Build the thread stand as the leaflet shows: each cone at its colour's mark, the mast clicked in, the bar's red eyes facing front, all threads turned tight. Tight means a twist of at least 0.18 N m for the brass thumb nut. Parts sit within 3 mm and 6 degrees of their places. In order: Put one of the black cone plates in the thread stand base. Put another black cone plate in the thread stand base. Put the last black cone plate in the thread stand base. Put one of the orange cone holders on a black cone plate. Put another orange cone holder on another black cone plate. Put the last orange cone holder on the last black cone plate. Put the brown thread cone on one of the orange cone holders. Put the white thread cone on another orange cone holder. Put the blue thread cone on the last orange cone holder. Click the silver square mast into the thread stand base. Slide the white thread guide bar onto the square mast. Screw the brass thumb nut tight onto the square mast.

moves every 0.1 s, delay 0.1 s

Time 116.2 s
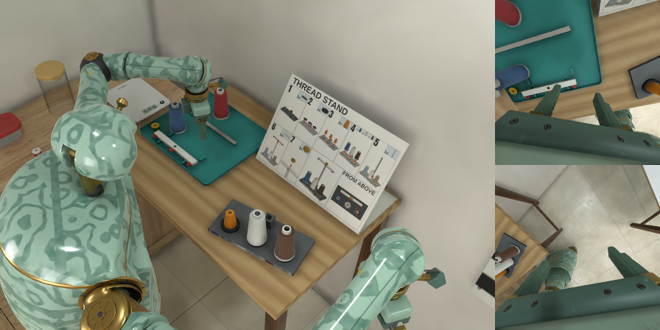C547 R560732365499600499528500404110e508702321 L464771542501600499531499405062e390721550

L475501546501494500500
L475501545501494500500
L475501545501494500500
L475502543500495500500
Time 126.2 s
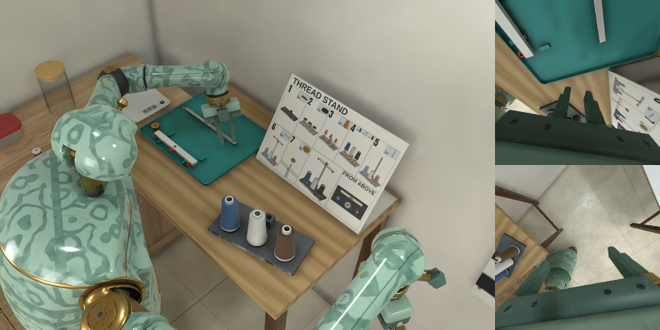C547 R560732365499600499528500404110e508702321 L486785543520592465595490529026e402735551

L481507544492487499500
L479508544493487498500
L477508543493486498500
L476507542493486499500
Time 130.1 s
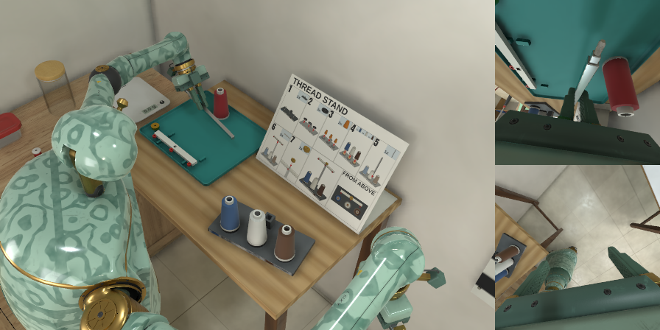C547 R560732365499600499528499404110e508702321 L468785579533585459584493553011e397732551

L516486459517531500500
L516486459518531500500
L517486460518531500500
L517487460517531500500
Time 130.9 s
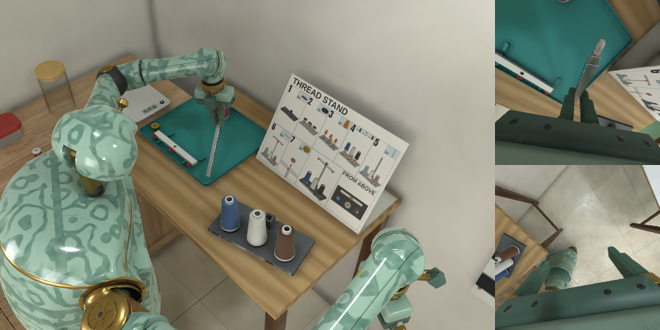C547 R560732365499600499528499404110e508702321 L482774544507600497590492457011e410738551

L521486459512530492500
L523486458506529486500
L523485456503530482500
L523485455502530481500
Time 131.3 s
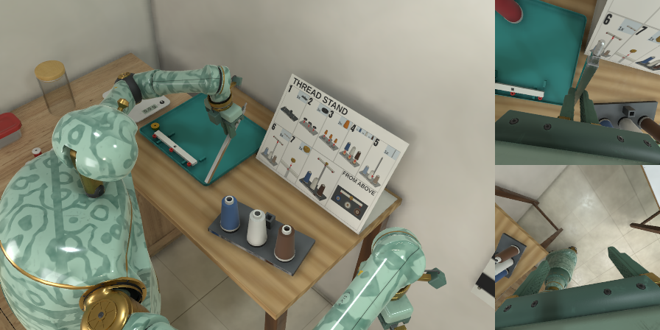C547 R560732365499600499528499404110e508702321 L492768526524597508561492421011e419744548

L523485454502530481500
L523485454502530481500e517532484
L523484454502531481500e520536479
L522484454503530481500e522535475
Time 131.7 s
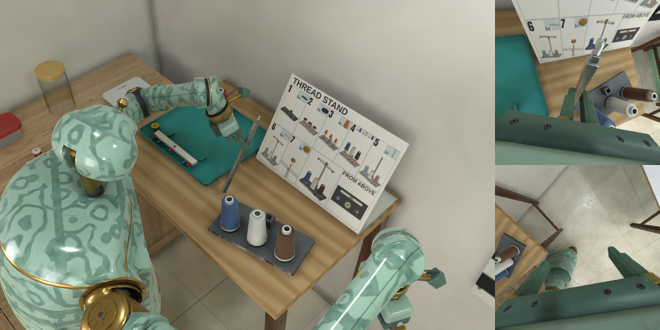C547 R560732365499600499528499404110e508702321 L501762509548587497521485404011e424753544

L521484453503530481500e523534471
L520484452502530482500e523533469
L518485455502528483500e522527468
L515488461502525484500e519523470
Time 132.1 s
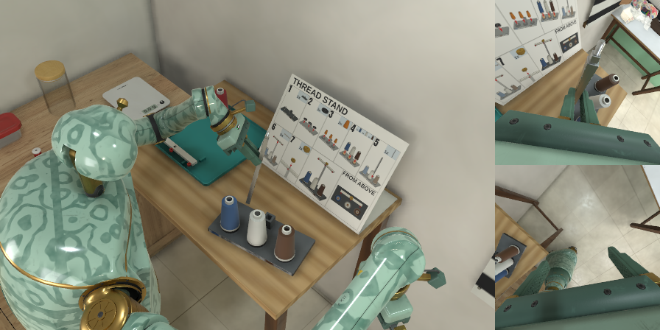C547 R560732365499600499528499404110e508702321 L512754486565570471467492406011e437770529

L509496474501517489500e510519476
L505503486500509494500
L501503494500504498500
L499501498
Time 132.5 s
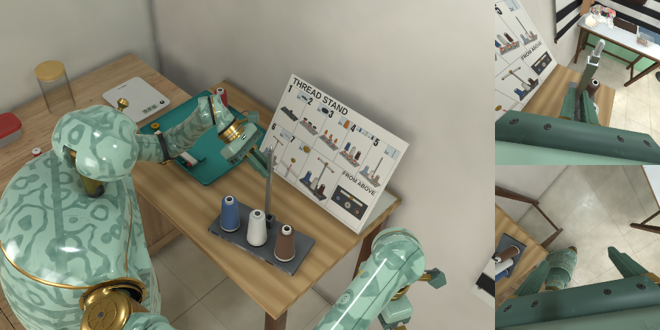C547 R560732365499600499528499404110e508702321 L516753476567561457446500416011e440776521

L499500500500500500500
hold
hold
L500503500
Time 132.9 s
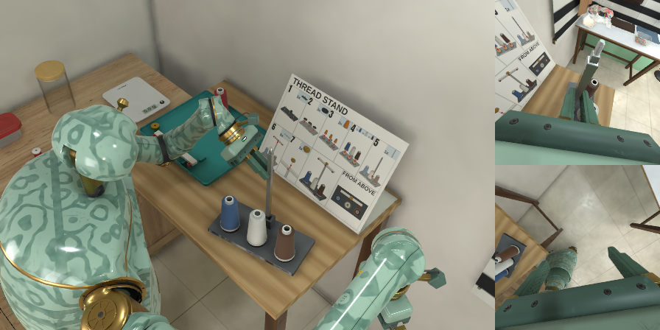C547 R560732365499600499528500404110e508702321 L516753476566561457446500416011e440776521

L501507501500501500500
L500508501
L499507500
L499507500
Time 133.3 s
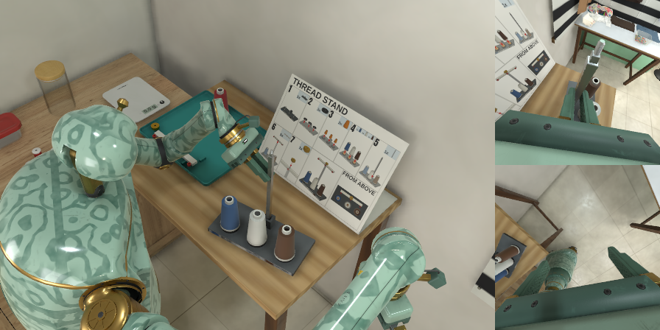C547 R560732365499600499528500404110e508702321 L516757476566561456445500416011e438778520

L499506500
L499503500
hold
L499500500
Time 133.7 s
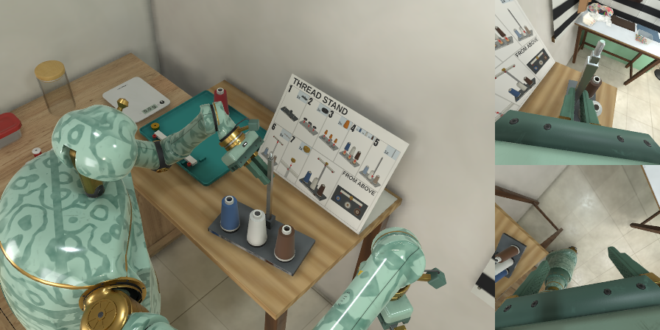C547 R560732365499600499528500404110e508702321 L516759476566561456445500416011e437780519

hold
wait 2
L500506500
L499512500e493510490
L499514500e491512489
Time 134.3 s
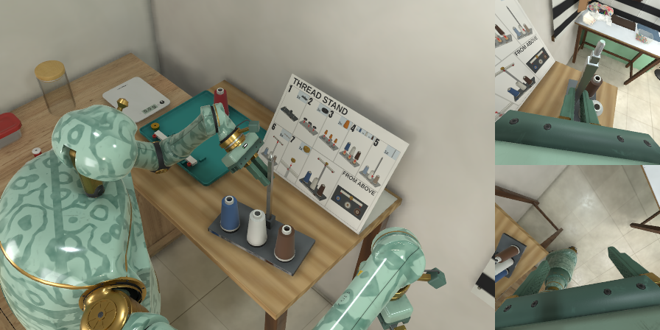C547 R560732365499600499528500404110e508702321 L516761476566561456445500416011e435782517

L499512500
L499510500
L499510500
L501513500
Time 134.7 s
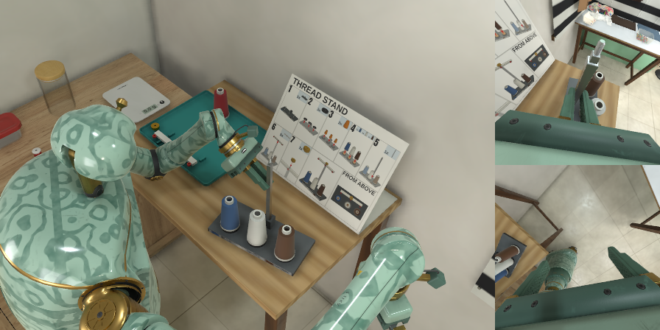C547 R560732364500600499528500404110e508702321 L516764476568559457446500416012e432785514

L500500501500500501500
hold
hold
hold
hold
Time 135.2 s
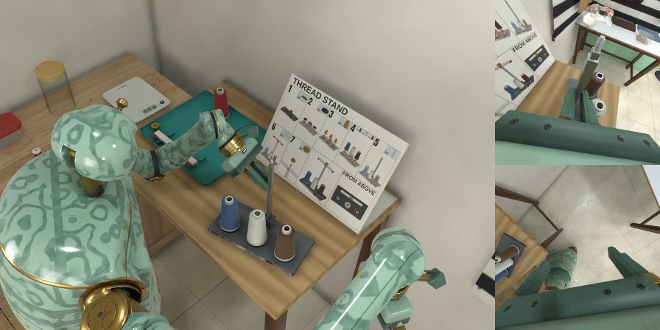C547 R560732364500600499528500404110e508702321 L516764476567559456446500416011e432785514

L500498501
L501496500
hold
hold
hold
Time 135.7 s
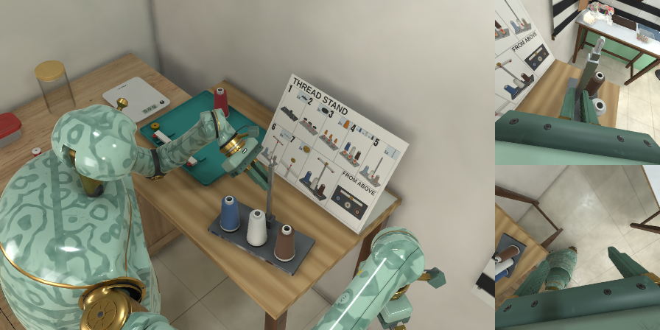C547 R560732365500600499528499404110e508702321 L516764476567561456446500416011e433784515

L500499501501500500500
L500501501501501500521
hold
L500501500
hold
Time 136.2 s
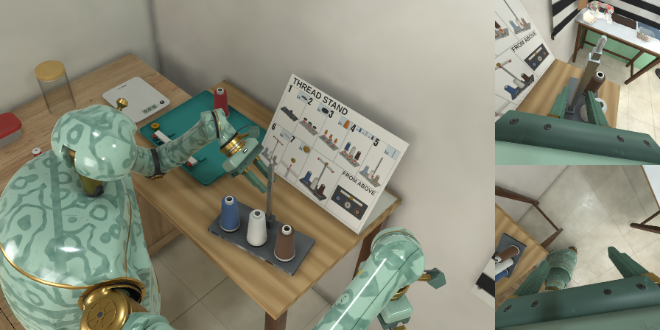C547 R560732365499600499528500404110e508702321 L516765476566561456445500417032e433784515

hold
hold
hold
L494494504
